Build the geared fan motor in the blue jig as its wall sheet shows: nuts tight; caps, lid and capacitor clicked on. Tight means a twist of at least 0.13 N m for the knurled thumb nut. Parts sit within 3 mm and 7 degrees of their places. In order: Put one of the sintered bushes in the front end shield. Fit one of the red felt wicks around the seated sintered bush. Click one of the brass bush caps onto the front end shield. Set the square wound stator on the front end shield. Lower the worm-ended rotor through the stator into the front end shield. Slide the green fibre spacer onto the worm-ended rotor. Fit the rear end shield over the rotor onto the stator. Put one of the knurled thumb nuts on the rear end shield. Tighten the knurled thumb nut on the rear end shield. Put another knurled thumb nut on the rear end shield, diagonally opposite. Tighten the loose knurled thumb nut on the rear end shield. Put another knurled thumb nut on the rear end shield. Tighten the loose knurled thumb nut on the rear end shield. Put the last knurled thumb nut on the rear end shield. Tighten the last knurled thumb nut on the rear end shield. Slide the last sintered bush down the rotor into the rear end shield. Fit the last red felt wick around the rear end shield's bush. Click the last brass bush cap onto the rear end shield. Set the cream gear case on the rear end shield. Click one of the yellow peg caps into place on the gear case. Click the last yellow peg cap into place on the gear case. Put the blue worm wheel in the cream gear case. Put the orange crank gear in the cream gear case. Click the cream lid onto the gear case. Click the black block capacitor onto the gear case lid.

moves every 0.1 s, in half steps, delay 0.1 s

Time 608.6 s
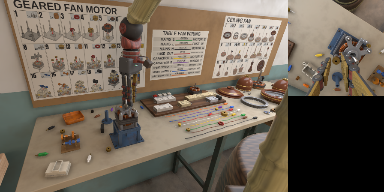C524 R490568401500600500445500416025e546429345

R501448496
R502434494500498500509
R493430483500490500500
R482444465501480498500
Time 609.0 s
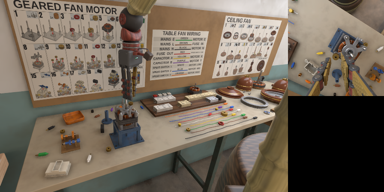C524 R489559401500600500446500416025e549424342

R464470438501464496500
R449498416503450497500
R445530404503444497500
R449550410501448496500
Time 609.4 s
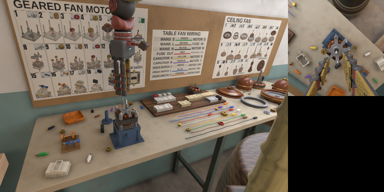C524 R482553390502600502467502406034e548421335

R460574428501458498500
R471596448501468498500
R483612467500480500500
R490616478499488502500
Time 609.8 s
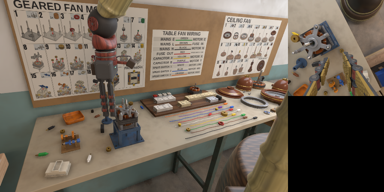C524 R473568374504600504498504400034e538427332

R494614485499492502500
R498604487499494502500
R499578491501496503500
R502548494501498503500
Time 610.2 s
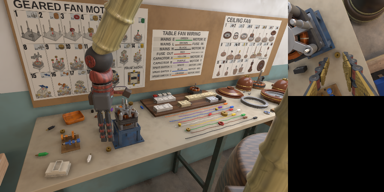C524 R470592371504600504506503400034e526440336

R501518498
Re482508511
R502498501500500500500
hold
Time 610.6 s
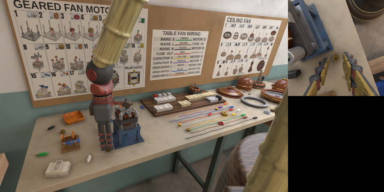C524 R470599370503600504507504400034e523444337

R503498499
hold
hold
hold
R505496497
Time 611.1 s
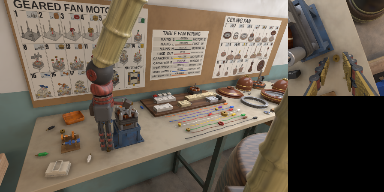C524 R470599370503600504507504400034e523444337

hold
R503496499
hold
hold
R501508498
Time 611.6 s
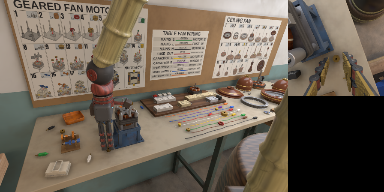C524 R470599370503600504507504400034e523444337

R499518497
R501522498
R500518500
R501510498
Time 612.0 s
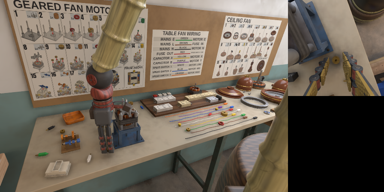C524 R470603370504600504507504400034e521447338

hold
hold
R503496499500500500466
hold
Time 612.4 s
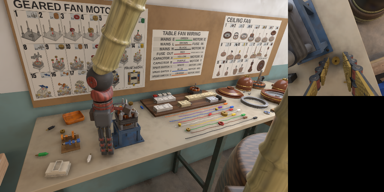C524 R470604370503600504507504400034e521448338

hold
hold
hold
hold
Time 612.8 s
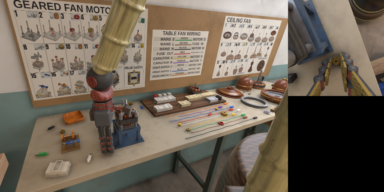C524 R470604370503600504507504400019e521448338

hold
hold
hold
hold
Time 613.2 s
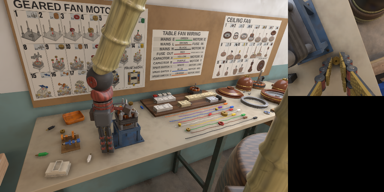C524 R470604370503600504507504400018e521448338

hold
hold
R503482499
R503462499
R504428501500496500500
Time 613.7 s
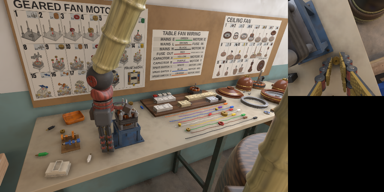C524 R470602370503600504507504400018e521447338

R508400502500492500500
R513378506500488500500
R516368509498484499500
R520370515497476497500
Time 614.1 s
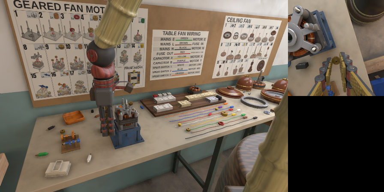C524 R472582372502600504514504401018e530435334

R527378521497466497500
R538404531497454497500
R545432536497448497500
R537468529497458497500
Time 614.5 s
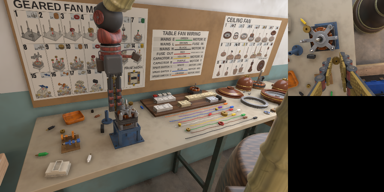C524 R478560377502600503540502408018e543423331

R520492517499474497500
R509504505
hold
hold
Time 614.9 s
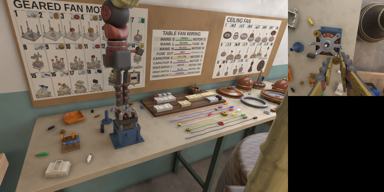C524 R482558381503600502554500416018e546421332

hold
R503504499499500502500
R503516499
R503528499497500503500
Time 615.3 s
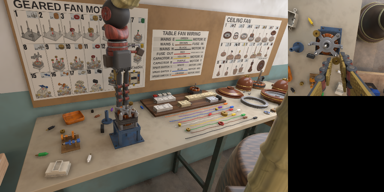C524 R482559381503600502554500416018e546421332

R500532500496500505500
R502526501
R503516499
R503508497
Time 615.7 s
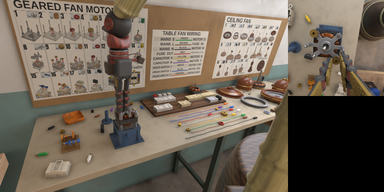C524 R482566381501600500554499416018e544424335

R503506497
hold
R503500497500504500500
R503496499500526500500
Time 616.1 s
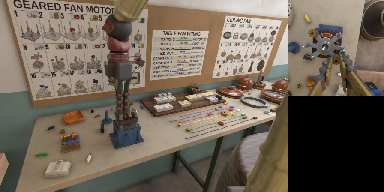C524 R482567381501600500554500416018e543425335

R503496499500554500500
R503496499500582500500
R503496499500600500500
R503496497500608500500
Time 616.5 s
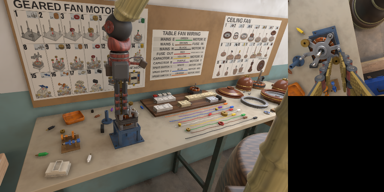C524 R482567381501600500512500401018e543425335

R503496497500610500500
R503496497500612500500
R503496497500612500500
R503496497500610500500
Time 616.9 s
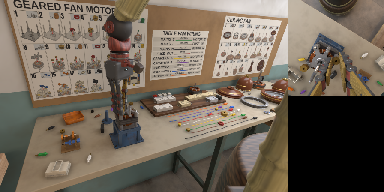C524 R482567381500600500437500422018e543425335

R503496497500610500500
R501496496500610500500
R501496496500612500500
R501496496500612500500
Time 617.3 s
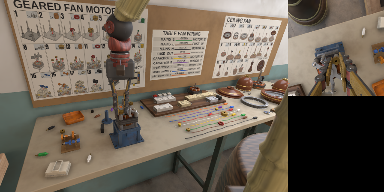C524 R482567381500600500400500490018e544425335

R501496496500610500500
R501496496500610500500
R501496496500610500500
R501496496500610500500
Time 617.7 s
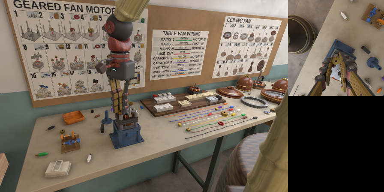C524 R482567381500600500424500565018e544425335

R501496496500612500500
R501496496500612500500
R501496498500608500500
R501496498500592500500
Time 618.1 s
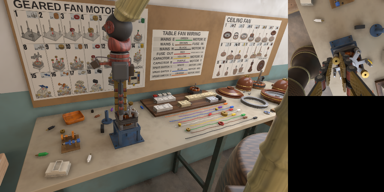C524 R482567381500600501494500600018e543425335

R501496498500572500500
R501496498500542500500
hold
hold
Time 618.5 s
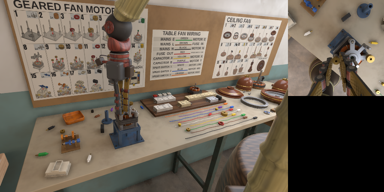C524 R482567381501600500536499593018e543425335

hold
R501496498500500500510
R501496498500500500507
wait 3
R503498497
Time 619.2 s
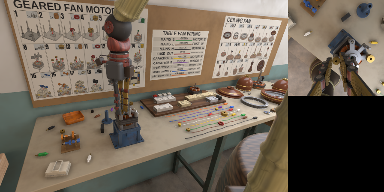C524 R481567381501600500536499593022e543425335

hold
hold
hold
R503496499499474502500
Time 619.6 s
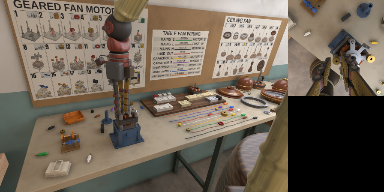C524 R482567380501600500536499593025e543425335

R503494499499444502500
R503492497500416500500
R501488496500400500500
R501488496500392500500
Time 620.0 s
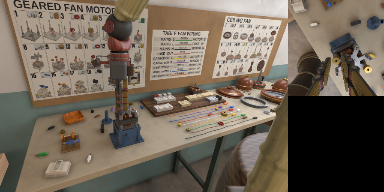C524 R482567380500600500492500600025e544425335

R501488498500390500500
R503490499500388500500
R503494499500388500500
R503496499500390500500
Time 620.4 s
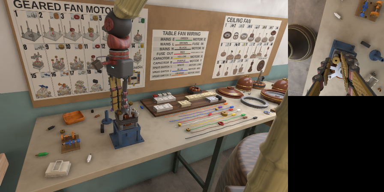C524 R482565380500600500423500564025e544424334

R503498497500390500500
R503496499500390500500
R503496499500390500500
R503496499500390500500
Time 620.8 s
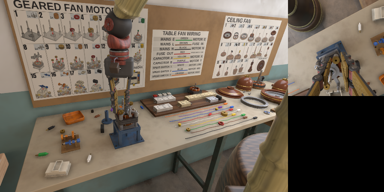C524 R482565380501600500401501490025e544424334

R503496499500388500500
R501496498500388500500
R501496498500390500500
R503500499500390500500
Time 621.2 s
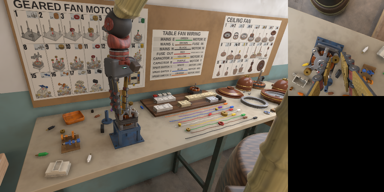C524 R482565381501600500438501421025e544424334

R503502499500390500500
R503504499500390500500
R503504499499392502487
R503502499499406502500
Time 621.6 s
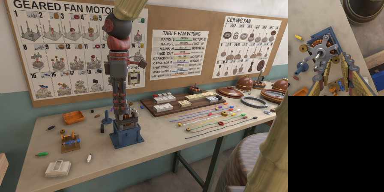C524 R482567381501600500513500401025e544425335

R503500499500432500500
R501498498500486500500
R501498498500538500500
R503498499502580501500
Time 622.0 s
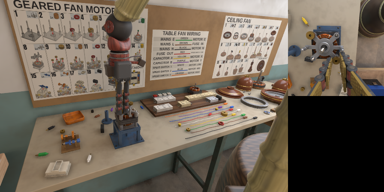C524 R482567381500600499543499410018e543425335

R503498497502600501500
R503498497500610500490
R503498497500610500500
R503498497500610500500
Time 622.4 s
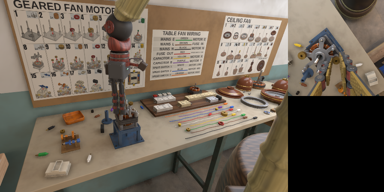C524 R482567381500600500473500404018e543425335

R503498497500612500500
R503498497500612500500
R503498497500610500500
R503498497500610500500
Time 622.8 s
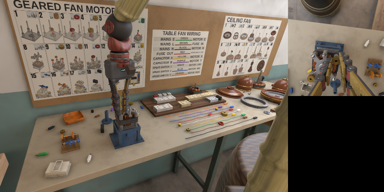C524 R482567381501600500412501453017e543425335

R501498496500612500500
R501498496500612500500
R501498496500610500500
R501498496500610500500
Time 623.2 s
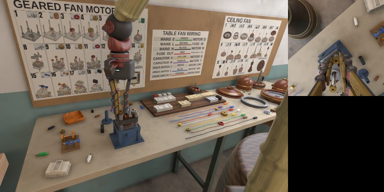C524 R482567381501600500405501530017e543425335

R501498496500610500500
R501498496500610500500
R501498496500610500500
R501498496500612500500
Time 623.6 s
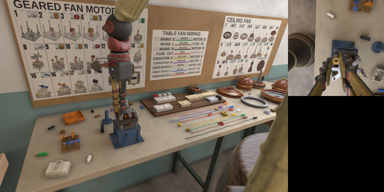C524 R482567381501600500455500589017e543425335

R501498498500608500510
R501498498500592500507
R501498498500572500500
R501498498500542500500
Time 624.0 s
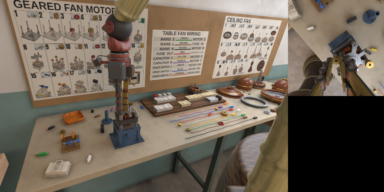C524 R482567381500600500524500597018e543425335

R501496498500516500500
hold
R503496497
hold
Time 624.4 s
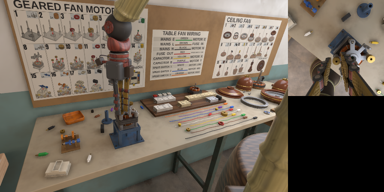C524 R481567381501600500537500593024e543425335

hold
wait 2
R503496499500474500500
R503494499500444500500
R503492499500416500500
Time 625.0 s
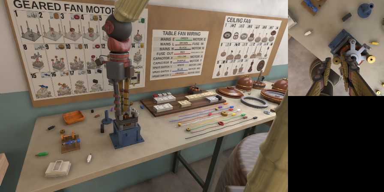C524 R482568380501600500530500595024e543425335

R503490499499400502500
R503488497499392502500
R503488497500390500500
R501490496502388501500
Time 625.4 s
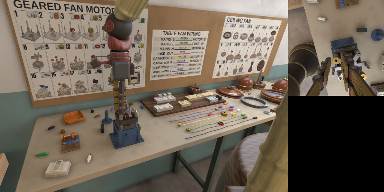C524 R482566381500600500464501593024e544425335

R501494498500388500500
R503496499500390500500
R503498499500390500500
R503496499500390500500
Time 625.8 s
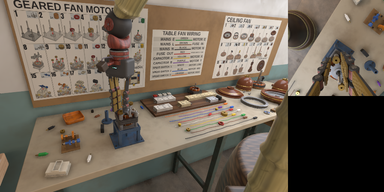C524 R482565380501600500408501539024e544424334

R503496499500390500500
R503496499500390500500
R503498499500388500500
R501496498500388500500
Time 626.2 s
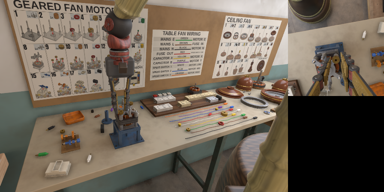C524 R482565381501600500408501461024e544424334

R501496498500390500500
R503498499500390500500
R503502499500390500500
R503504499500390500500
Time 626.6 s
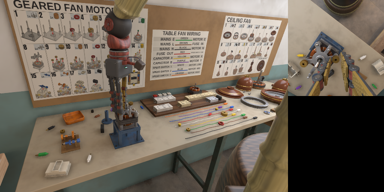C524 R482566381501600500464500407024e544424334

R503504499500392500488
R503502499499406502500
R503500499499432502500
R503498499500486500500
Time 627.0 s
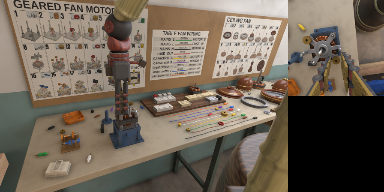C524 R482567381501600500538500407024e544425335

R503498497500538500500
R501498498500578500500
R503498499500600500500
R503498499500610500500
